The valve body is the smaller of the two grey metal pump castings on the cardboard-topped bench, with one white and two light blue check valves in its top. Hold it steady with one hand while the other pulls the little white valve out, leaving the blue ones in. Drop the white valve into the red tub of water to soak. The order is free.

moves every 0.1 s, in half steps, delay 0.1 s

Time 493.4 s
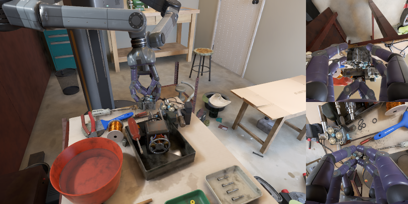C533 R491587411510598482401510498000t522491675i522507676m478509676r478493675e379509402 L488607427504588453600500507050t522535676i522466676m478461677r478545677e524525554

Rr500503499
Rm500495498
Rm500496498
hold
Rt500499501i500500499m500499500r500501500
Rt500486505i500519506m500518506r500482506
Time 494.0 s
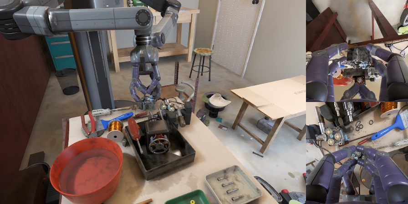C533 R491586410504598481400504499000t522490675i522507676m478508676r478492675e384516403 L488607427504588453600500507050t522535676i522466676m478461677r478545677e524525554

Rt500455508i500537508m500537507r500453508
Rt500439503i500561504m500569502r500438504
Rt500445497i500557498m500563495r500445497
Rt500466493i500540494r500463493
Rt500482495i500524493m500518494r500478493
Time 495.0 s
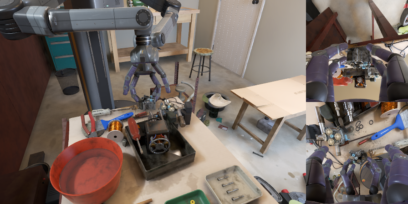C533 R491586410504598481400504499151t522413676i522587676m478587676r478413676e384516403 L488607427504588453600500507050t522535676i522466676m478461677r478545677e524525554

Rt500511500i500489500m500489500r500511500
Rt500506499i500490499m500489499r500511499
Rt500505500i500490500m500489500r500511500
Rt500504500i500489500m500490500r500510500
Rt500506500i500496500m500495500r500505500
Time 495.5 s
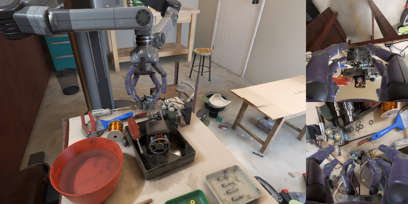C533 R491586410504598481400504499120t522430676i522568676m478567676r478432676e384516403 L488607427504588453600500507050t522535676i522466676m478461677r478545677e524525554

Rt500507500i500496500m500497500r500504500
Rt500501500i500493500m500492500r500508500
Rt500513501i500474499m500474499r500527499
Rt500501500i500499500m500499500r500501500
Rt500500499i500508500m500509500r500491500
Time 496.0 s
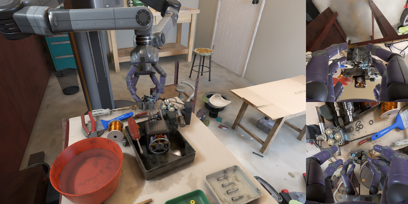C533 R491586410504598481400504499099t522437676i522555676m478554676r478446676e384516403 L488607427504588453600500507050t522535676i522466676m478461677r478545677e524525554

Rt500496499
hold
hold
Rt500503501m500499500r500500499
Rt500513500i500492500m500491500r500509500
Rt500514500i500489500m500488500r500512500
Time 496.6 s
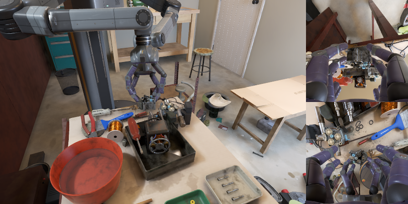C533 R491586410504598481400504499105t522438676i522563676m478562676r478437676e384516403 L488607427504588453600500507050t522535676i522466676m478461677r478545677e524525554

Rt500509500i500489500m500488500r500513500
Rt500503500i500489499m500488497r500512497
Rt500501500i500488493m500488490r500512490
Rt500506495i500488488r500508492
Rt500510488i500494492m500495492r500505492
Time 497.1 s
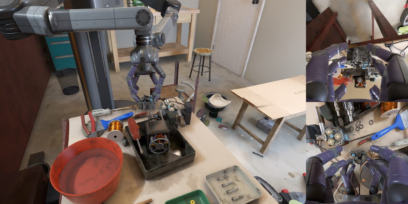C533 R491586410504598481400504499072t522452676i522543672m478541670r478459670e384516403 L488607427504588453600500507050t522535676i522466676m478461677r478545677e524525554

Rt500507497i500496498m500495497r500505497
Rt500512500i500484494m500483493r500517493
Rt500502496i500499497m500500498r500500498
R500502500t500506486i500495490m500496492r500504492
R499506502t500505487i500497493m500497494r500503494
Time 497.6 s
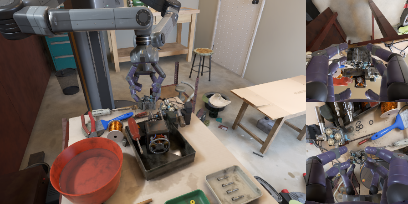C533 R491586410504598481400504499047t522465667i522531663m478531662r478469662e384516403 L488607427504588453600500507050t522535676i522466676m478461677r478545677e524525554

R501510503t500507492i500493494m500493495r500507495
R502512501497500501500t500505498i500491499m500491499r500509499
R502514501t500504500i500488500m500488500r500512500
R502516501496502500500t500504500i500490500m500493500r500505500
R500516500t500507500i500495500m500495500r500506500
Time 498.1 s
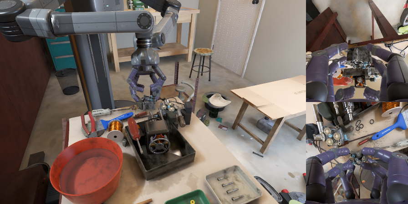C533 R491589410503598479400503499026t522474656i522519656m478519656r478481657e385518403 L488607427504588453600500507050t522535676i522466676m478461677r478545677e524525554

R502516501496500500500t500502499i500497498m500497498r500504498
R502518501t500506497i500490495m500489495r500512495
R502518501496500500500t500503500i500499500m500498500r500501500
R501518503t500505501
R501516503496500500500t500504502
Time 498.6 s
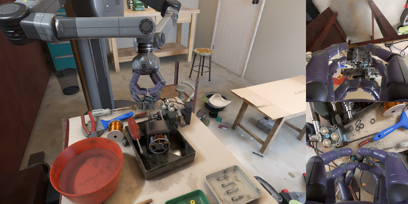C533 R491593410503597476400503499010t522481654i522511653m478511653r478489654e386520404 L488607427504588453600500507050t522535676i522466676m478461677r478545677e524525554

R502516501t500505497i500493496m500493496r500508496
R502514501497500501500t500501500i500501500m500501500r500499500
R502514501497500501500i500502501r500498501
R502514501t500499502
R500512500498500499500
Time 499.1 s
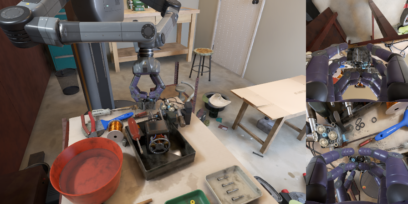C533 R492598411502596473400502499010t522485656i522514655m478513655r478486655e388523405 L488607427504588453600500507050t522535676i522466676m478461677r478545677e524525554

R500510500496500500500m500501501
R501508503
R502508501
hold
R499504502
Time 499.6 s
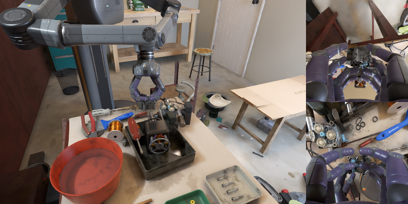C533 R492601410502596471400502499011t522485656i522515655m478515656r478485656e388524405 L488607427504588453600500507050t522535676i522466676m478461677r478545677e524525554

hold
hold
R502500501
R502504501
R502508501
R502510501
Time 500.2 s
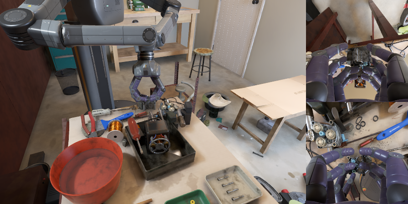C533 R492601411502596471400502499011t522485656i522515655m478515656r478485656e389525405 L488607427504588453600500507050t522535676i522466676m478461677r478545677e524525554

R499512502
R497514501
R496516498r500497504
Rt500506500i500496500m500495500r500502503
Rm500496501
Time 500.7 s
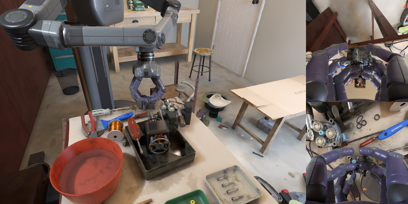C533 R493602411502596472400502499011t522485656i522515655m478514655r478487653e389525405 L488607427504588453600500507050t522535676i522466676m478461677r478545677e524525554

Ri500495500m500501500
R496516498497500501500t500504500i500495500m500501500r500502503
Rt500504500i500495500r500502503
hold
Rr500502503
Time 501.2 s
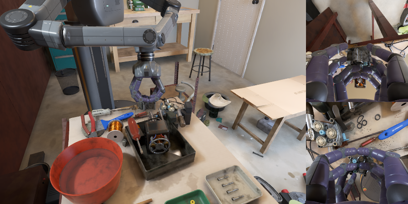C533 R493602411503596472400503499000t522492656i522509656m478514655r478490653e389525405 L488607427504588453600500507050t522535676i522466676m478461677r478545677e524525554

hold
Ri500497499m500500501r500501503
Rt500501499i500498499r500497503
Rt500503497i500496497m500498499r500499502
hold
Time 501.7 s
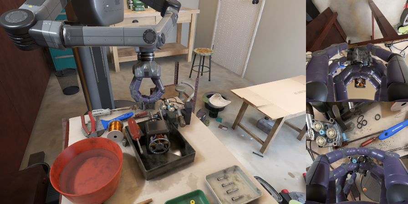C533 R493602411503596472400502499000t522493657i522509657m478515655r478493652e389526405 L488607427504588453600500507050t522535676i522466676m478461677r478545677e524525554

Rt500502498i500496498
hold
R495512498
R495508498i500497498
R496504498
